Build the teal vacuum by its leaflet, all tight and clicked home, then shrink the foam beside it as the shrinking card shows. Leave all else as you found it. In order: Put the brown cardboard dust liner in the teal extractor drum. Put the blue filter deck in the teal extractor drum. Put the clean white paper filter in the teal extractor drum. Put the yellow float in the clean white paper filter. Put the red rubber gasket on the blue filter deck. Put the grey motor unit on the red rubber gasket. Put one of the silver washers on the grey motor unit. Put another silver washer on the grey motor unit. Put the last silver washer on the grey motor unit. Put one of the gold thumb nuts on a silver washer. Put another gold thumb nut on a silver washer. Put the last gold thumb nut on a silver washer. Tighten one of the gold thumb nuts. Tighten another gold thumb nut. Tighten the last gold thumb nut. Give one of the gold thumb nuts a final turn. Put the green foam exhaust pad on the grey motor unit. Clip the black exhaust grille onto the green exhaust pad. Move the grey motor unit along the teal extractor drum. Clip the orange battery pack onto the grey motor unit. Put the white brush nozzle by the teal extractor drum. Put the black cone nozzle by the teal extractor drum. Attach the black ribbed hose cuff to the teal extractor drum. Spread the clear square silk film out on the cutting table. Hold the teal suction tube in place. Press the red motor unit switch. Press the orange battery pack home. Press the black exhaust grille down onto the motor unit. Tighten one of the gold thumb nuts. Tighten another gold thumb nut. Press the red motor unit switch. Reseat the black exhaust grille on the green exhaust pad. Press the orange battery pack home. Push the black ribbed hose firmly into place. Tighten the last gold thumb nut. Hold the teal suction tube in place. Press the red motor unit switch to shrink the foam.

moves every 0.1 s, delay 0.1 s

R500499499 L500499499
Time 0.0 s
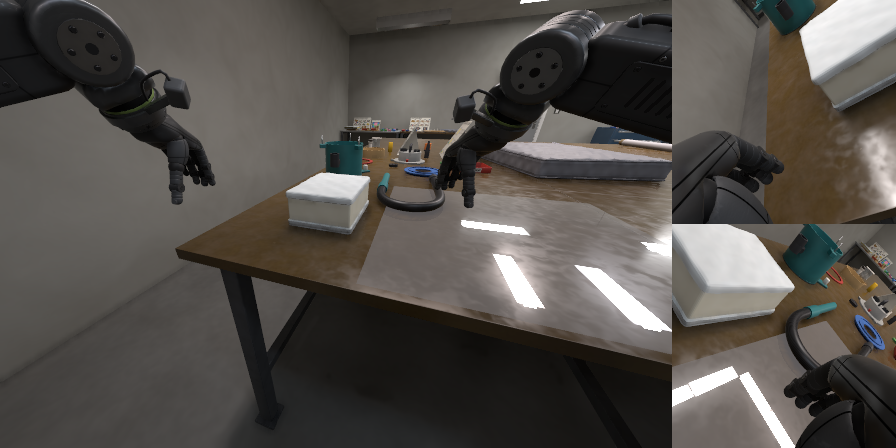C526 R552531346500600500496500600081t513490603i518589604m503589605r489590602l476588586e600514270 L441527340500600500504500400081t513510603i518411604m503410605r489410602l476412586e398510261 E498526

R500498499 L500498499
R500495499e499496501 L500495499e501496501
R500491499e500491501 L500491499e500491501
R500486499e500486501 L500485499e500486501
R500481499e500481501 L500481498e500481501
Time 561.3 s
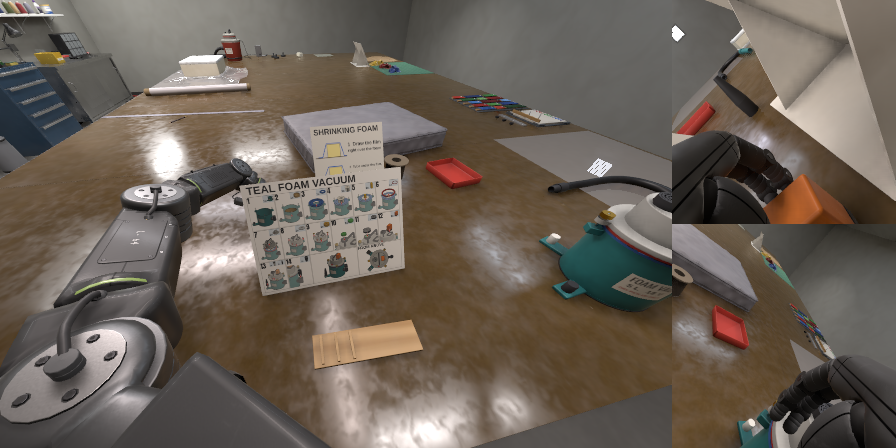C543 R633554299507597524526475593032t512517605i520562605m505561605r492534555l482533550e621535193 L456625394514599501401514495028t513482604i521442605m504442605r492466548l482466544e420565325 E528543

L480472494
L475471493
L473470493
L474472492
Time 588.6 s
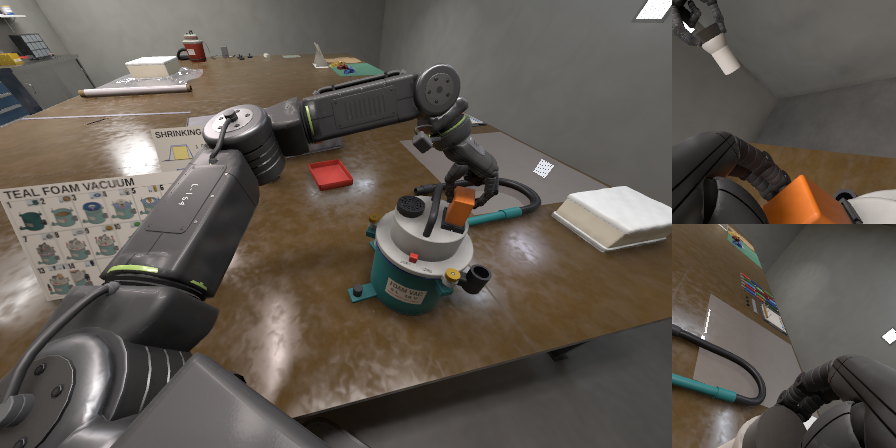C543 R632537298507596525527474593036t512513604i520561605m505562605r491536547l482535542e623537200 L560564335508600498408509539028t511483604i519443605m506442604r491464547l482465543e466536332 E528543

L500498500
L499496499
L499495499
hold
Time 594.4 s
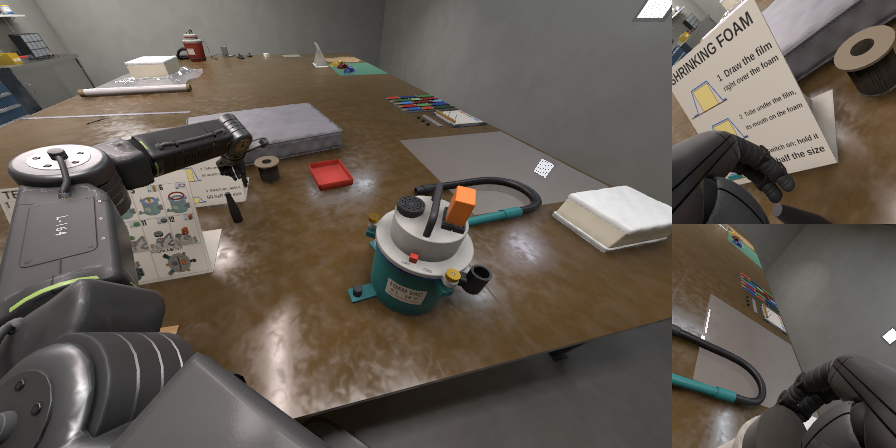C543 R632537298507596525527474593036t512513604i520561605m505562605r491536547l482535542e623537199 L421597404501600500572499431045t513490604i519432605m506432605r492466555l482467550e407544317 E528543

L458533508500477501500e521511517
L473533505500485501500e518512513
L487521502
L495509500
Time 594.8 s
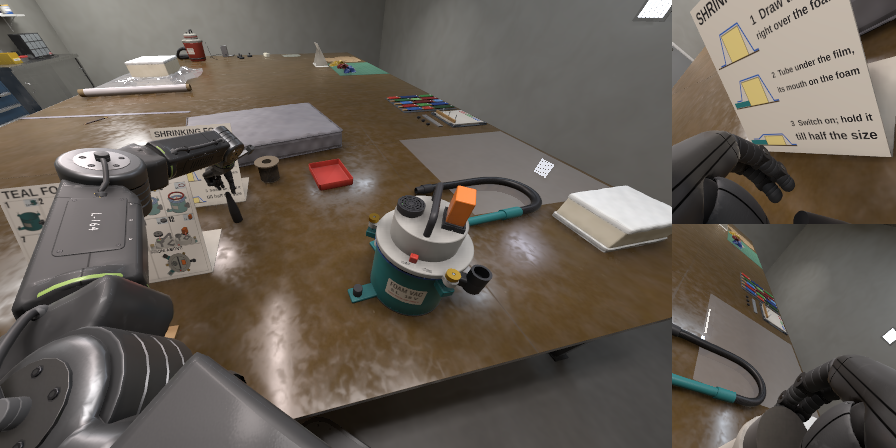C543 R632537298507596525527474593036t511513604i520561605m505562605r491536547l482535542e623537199 L407607407501600499588499452045t513490604i519432605m506432605r492466555l482467550e413548321 E528543

hold
hold
hold
hold
hold
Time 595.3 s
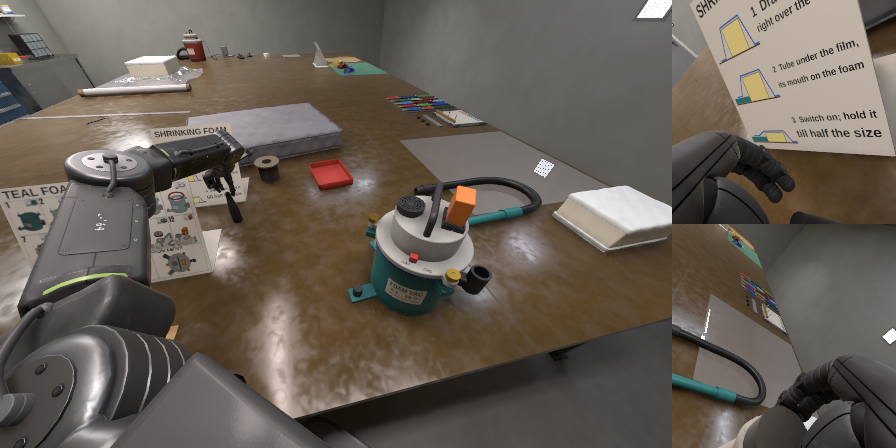C543 R632537298507596525527474593036t511513604i520561605m505562605r491536547l482535542e623537199 L407609407500600500588500453045t513490604i519432605m506432605r492466555l482467550e414549322 E528543

L501499498
L502499498
hold
hold
hold
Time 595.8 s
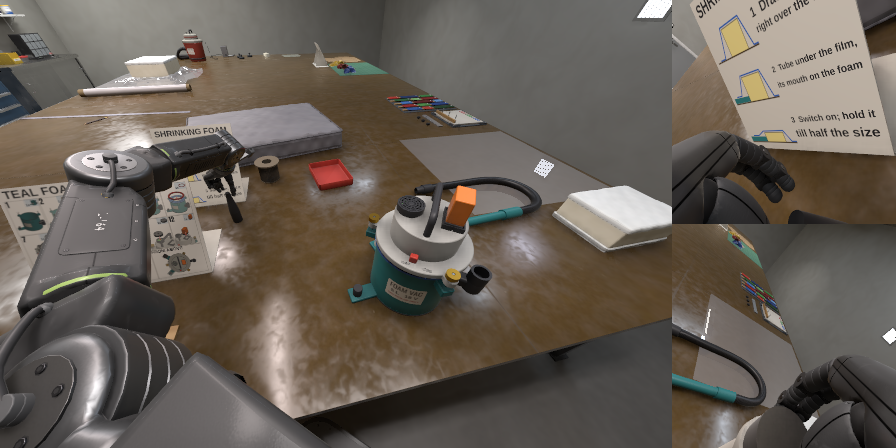C543 R632537298507596525527474593036t511513604i520561605m505562605r491536547l482535542e623537199 L407609407500600500588500453045t513490604i519432605m506432605r492466555l482467550e414549322 E528543

hold
L500510499
L499520499501499500500
L499524499
L499521500
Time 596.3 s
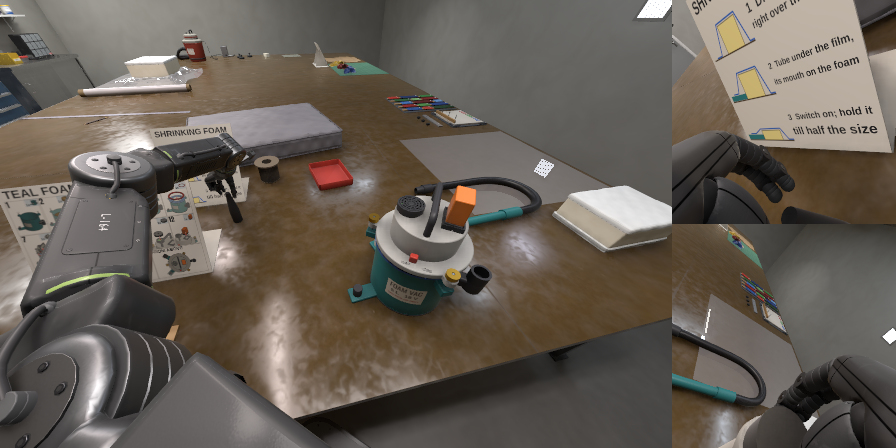C543 R632537298507596525527474593036t511513604i520561605m505562605r491536547l482535542e623537199 L407612407500600500588500453045t513490604i519432605m506432605r492466555l482467550e415550323 E528543

L499518499500500500500
L500516499
Rt506539486 L500511498
hold
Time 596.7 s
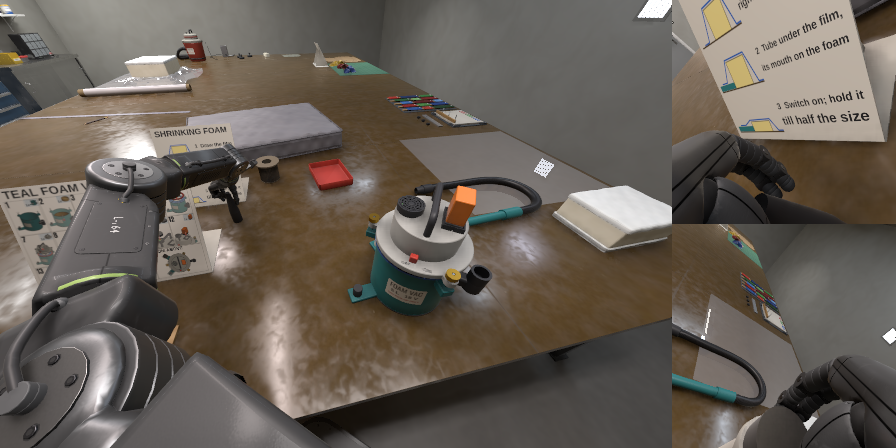C543 R632537298507597525527474593036t511513604i520561605m505562605r491536547l482535542e623537199 L407619407500600500589500454045t513490604i519432605m506432605r492466555l482467550e416553323 E528543

hold
hold
hold
Lt500495500i500505500m500505500
hold
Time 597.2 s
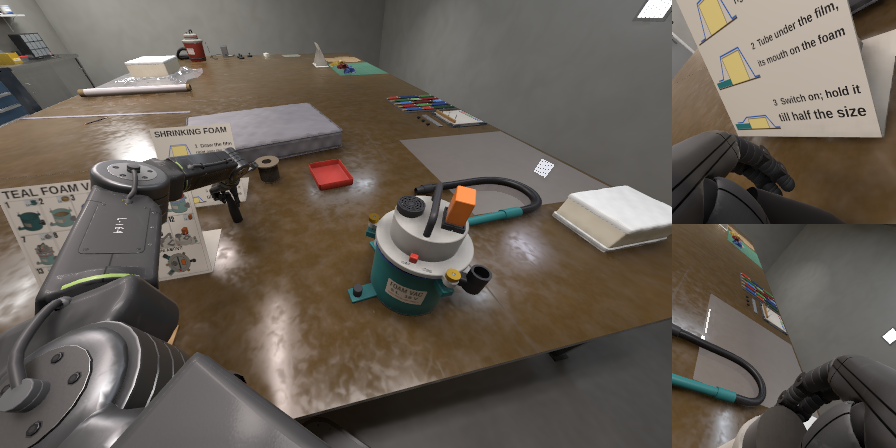C543 R632537298507596525527474593036t512513604i520561605m505562605r491536547l482535542e623537199 L407620407500600500589500454045t513490604i519432605m506432605r492466555l482467550e416554324 E528543

Lt500495500i500505500m500505500
Lt500496500i500505500m500505500
Lt500496500i500505500m500505500
Lt500496500i500505500m500505500
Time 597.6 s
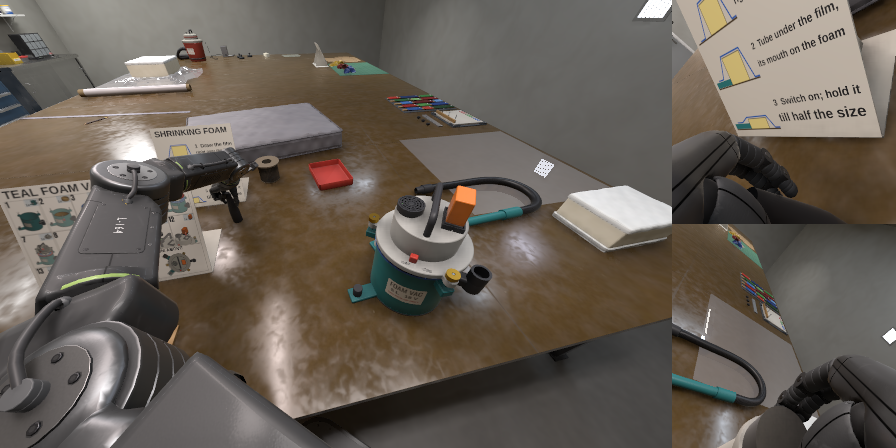C543 R632537298507597525527474593036t512513604i520561605m505562605r491536547l482535542e623537199 L407620407500600500589500454033t513484604i519439605m506439605r492466555l482467550e416554324 E528543

Lt500496500i500505500m500505500
Lt500496500i500505500m500505500
Lt500496500i500505500m500505500
Lt500496500i500505500m500505500
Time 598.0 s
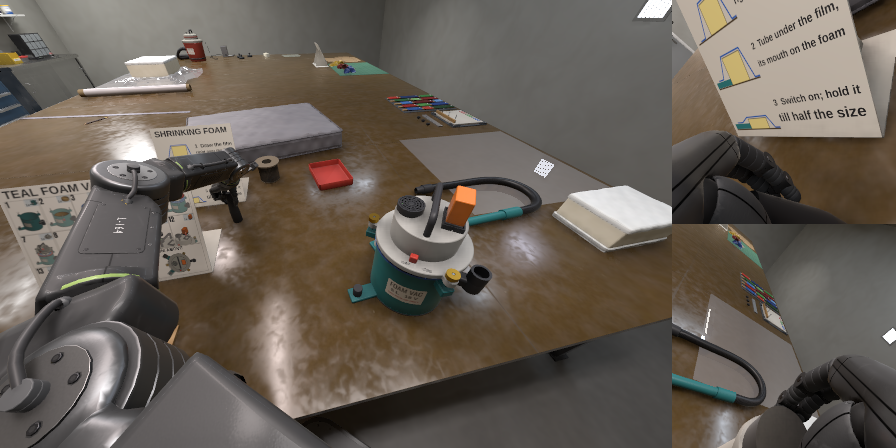C543 R632537298507596525527474593036t512513604i520561605m505562605r491536547l482535542e623537199 L407620407500600500589500454023t513480604i520445605m506445605r492466555l482467550e416554324 E528543

Lt500498499i500502499m500501499
Lt500490498i500504499m500504498r500500499l500500499
Lt501483496i499506498m499506497r500500497l500500498
Lt502481495i499508498m499508497
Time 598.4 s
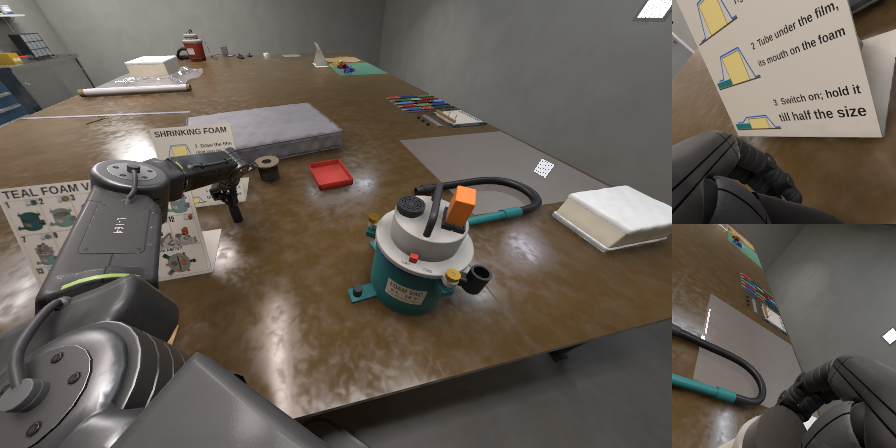C543 R632537298507597525527474593036t512513604i520561605m505562605r491536547l482535542e623537199 L407620407500600500589500454020t513479604i520446605m506446605r492466555l482467550e416554324 E528543

Lt502482495i499510497m499510497l501500498
Lr500500498l501500498
Lr500500498
Lm500510496r500500498l500500498
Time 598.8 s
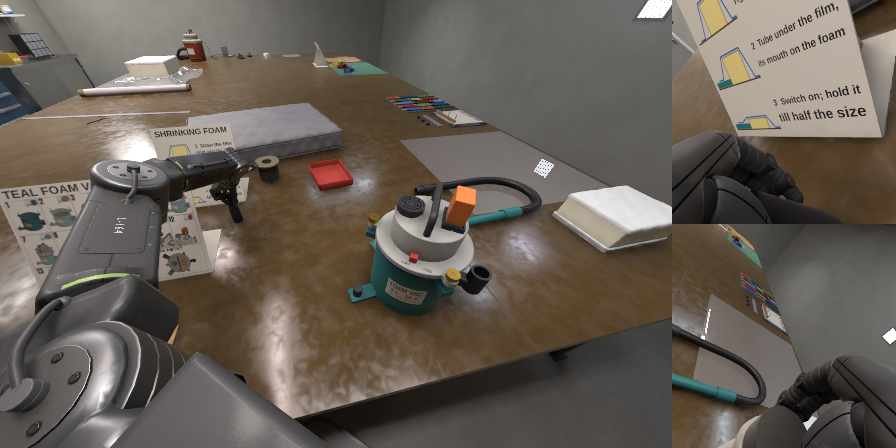C543 R632537298507596525527474593036t512513604i520561605m505562605r491536547l482535542e623537199 L407620407500600500589500454018t513478604i521447605m505446606r492466551l483467547e416554324 E528543

hold
Lt501482494i498509497r500500498l500500498
L500497499
L500487499
L504476497500502500500r500499498l500499499
L522470490500509500500
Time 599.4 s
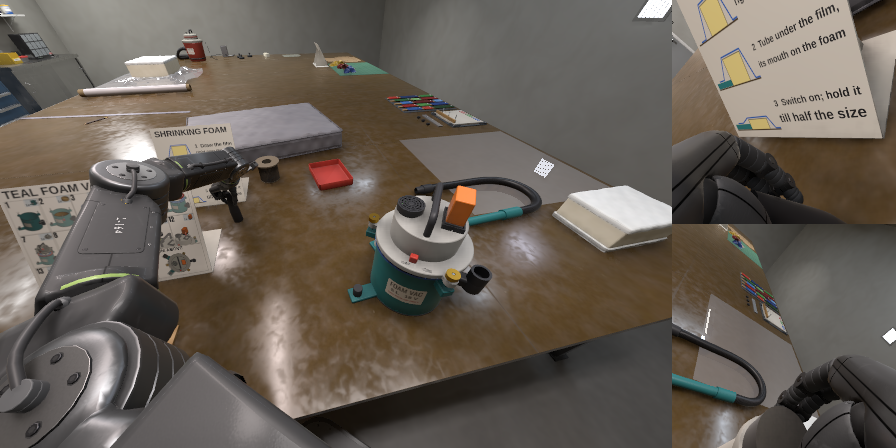C543 R632537298507597525527474593036t512513604i520561605m505562605r491536547l482535542e623537199 L407618407500600500589500454018t513478604i520447605m505446606r492466549l482467544e415552323 E528543

L543468482500516500500e481482487
L559468476500522500500e481483486
L565469473500525500500e484486487
L567470470500525500500r500499499l500499499
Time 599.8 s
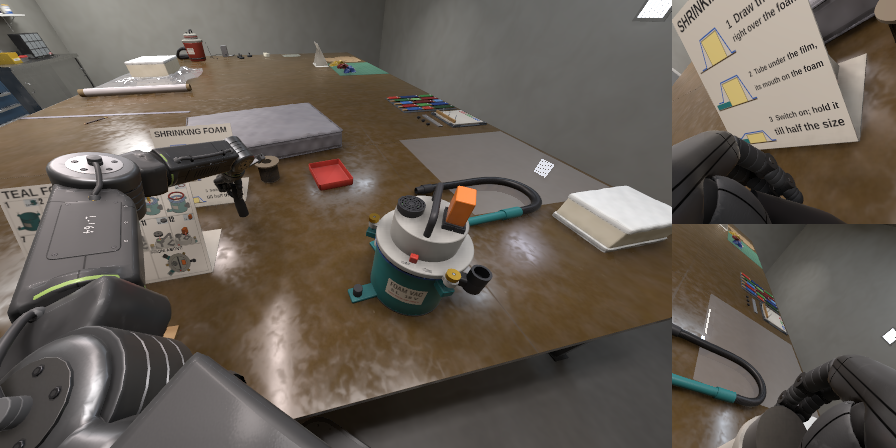C543 R632537298507597525527474593036t512513604i520561605m505562605r491536547l482535542e623537199 L419609403500600500581500441018t513478604i520447605m505446606r492465548l482466544e410548319 E528543

L566471467499525500500
L564471464499525499500
L563472462499525499500e497490496
L562472460499524499500e501485498
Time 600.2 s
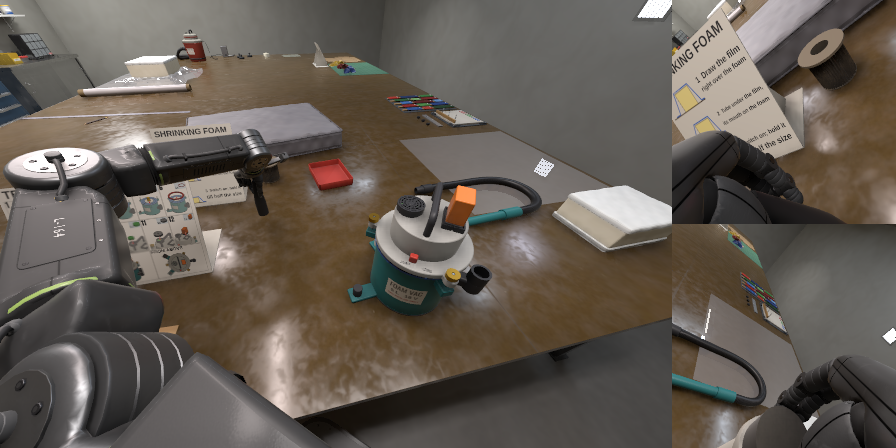C543 R632537298507597525527474593036t512513604i520561605m505562605r491536547l482535542e622537199 L441599393499600501560501420018t513478604i520447605m505446606r492465547l482465543e406545316 E528543

L561472458499524500500e505480500
L560473455499523500500e508477501
L558474453499523500500e511475502
L557474451499522499500e514474503
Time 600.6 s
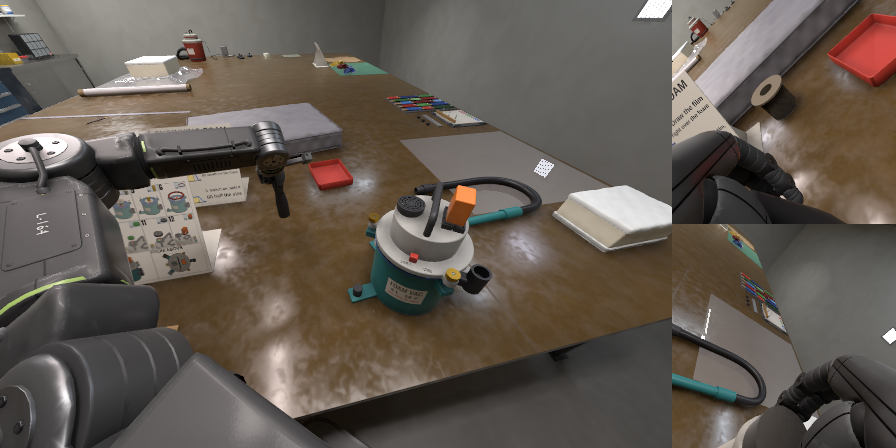C543 R632536298507597525527474593036t512513604i520561605m505562605r491536547l482535542e623537199 L462590379499600501535501406018t513478604i520447605m505446606r492465547l482465543e406539315 E528543

L556475450499522499500e516475504
L555475449499522499500e520469503
L554476448499522500500e524465502
L552476447499521500500e528458499
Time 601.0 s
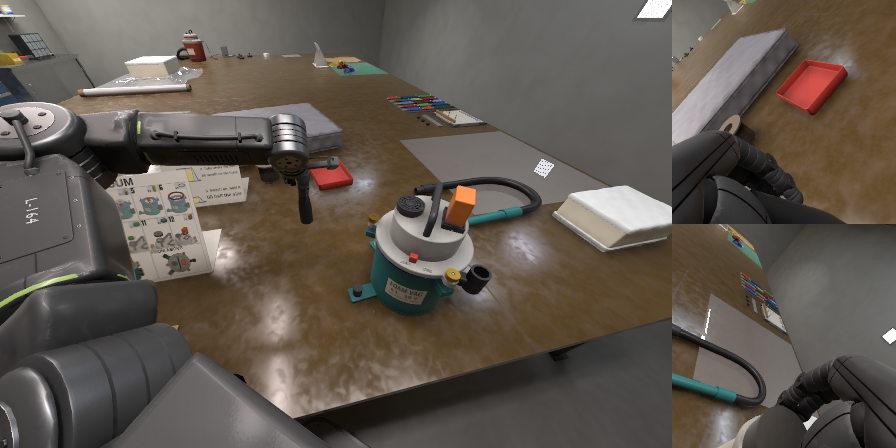C543 R632537298507597525527474593036t512513604i520561605m505562605r491536547l482535542e622537199 L482581363500600501510501401018t513478604i520447605m505446606r492465547l482465543e411530316 E528543

L551476445499520500500e530460498
L550477444499520500500e532461496
L549480444499520500500e535461493
L544495448498518500500e537469496
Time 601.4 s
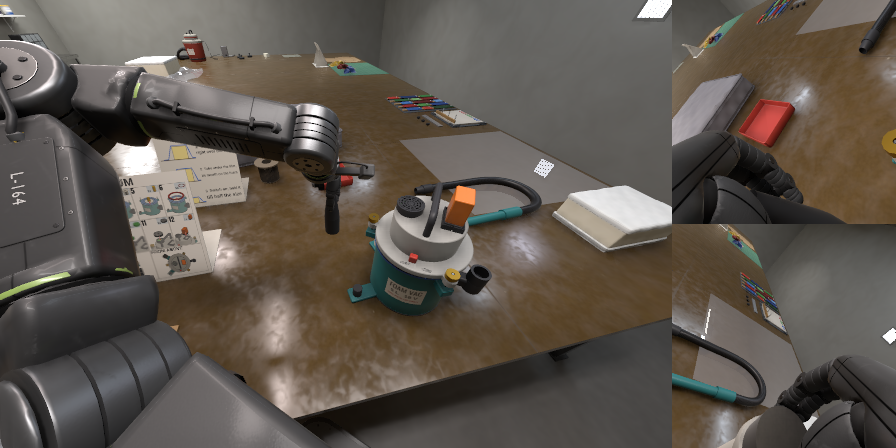C543 R632537298507597525527474593036t512513604i520561605m505562605r491536547l482535542e622537199 L499573345500600501486501401018t513478604i520447605m505446606r492465547l482465543e421517315 E528543

L537513455498516500500e537481503
L524534470e532498512
L512550485499506499500
L503560495
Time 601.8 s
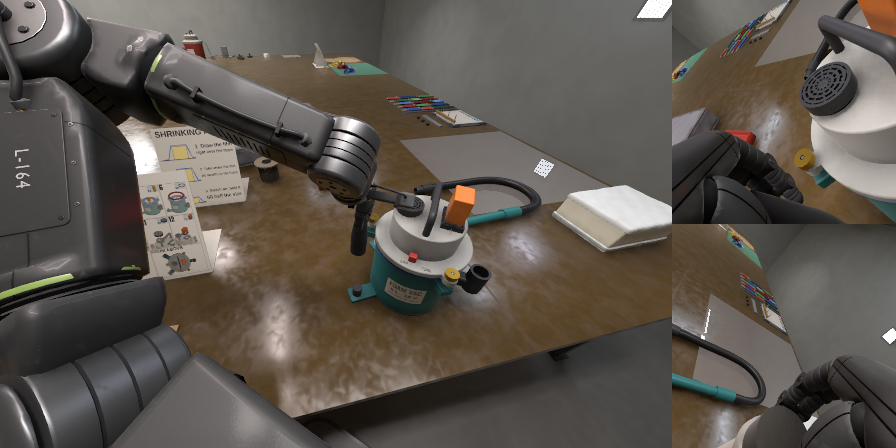C543 R632537298507596525527474593036t512513604i520561605m505562605r491536547l482535542e622537200 L513575330499600501468500405018t513478604i520447605m505446606r492465547l482465543e433509316 E528543

L499563498
L499563498
L499560498i498510497r499499500
L499542498
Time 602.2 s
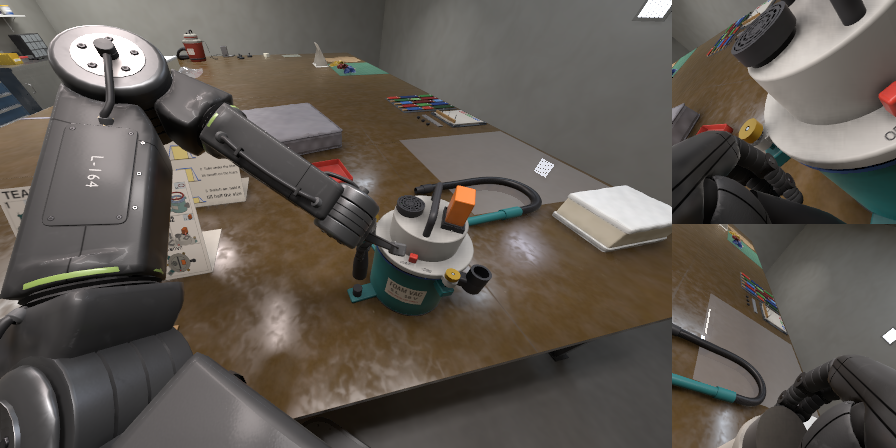C543 R632537298507597525527474593036t512513604i520561605m505562605r491536547l482535542e622537199 L514596328499600500466500406018t513478604i520447605m505446606r492465547l482465543e440517323 E528543

L499522498
L498507499
hold
hold
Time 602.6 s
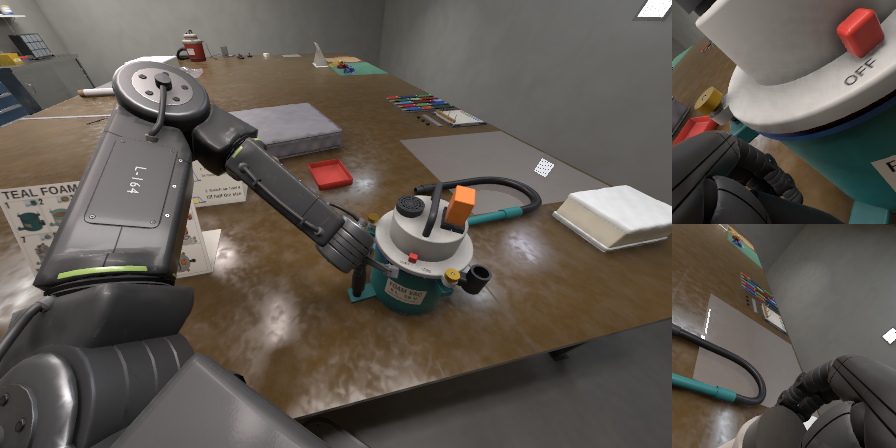C543 R632537298507597525527474593036t512513604i520561605m505562605r491536547l482535542e622537199 L514607328500600500466500406018t513478604i520447605m505446606r491464547l482465543e444524327 E528543

hold
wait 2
L498500500
hold
hold
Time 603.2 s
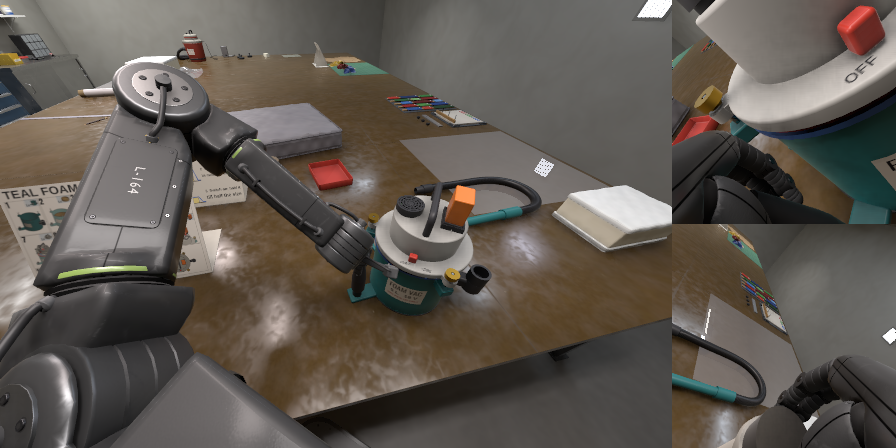C543 R632537298507597525527474593036t512513604i520561605m505562605r491536547l482535542e622537199 L514607328500600500466500406018t513478604i520447605m505446606r491464547l482465543e443524327 E528543

L499499500
L499499500
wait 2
L500503499502492500500
L500506498504486500500
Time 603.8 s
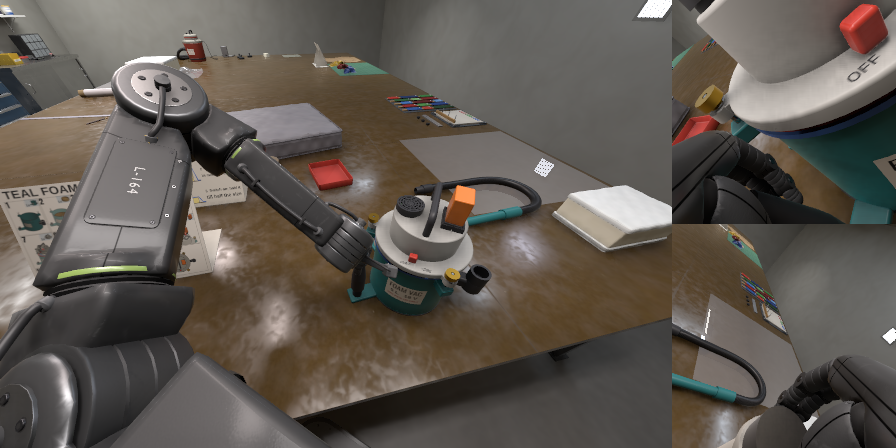C543 R632537298507596525527474593036t512513604i520561605m505562605r491536547l482535542e622537199 L514607329500600500466500406018t513478604i520447605m505446606r491464547l482465543e443524327 E528543

L501508498504486501500
L500507498e519502502
L500507498
L499507499501499500500
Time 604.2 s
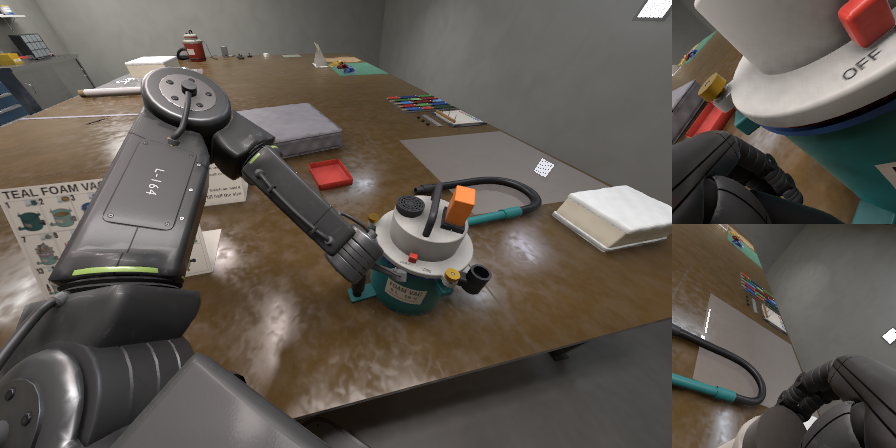C543 R632537298507597525527474593036t512513604i520561605m505562605r491536547l482535542e622537199 L514609328499600503479503402018t513478604i520447605m505446606r491464547l482465543e450526329 E528543

L498509499
L498511499
L498513499
L499514500
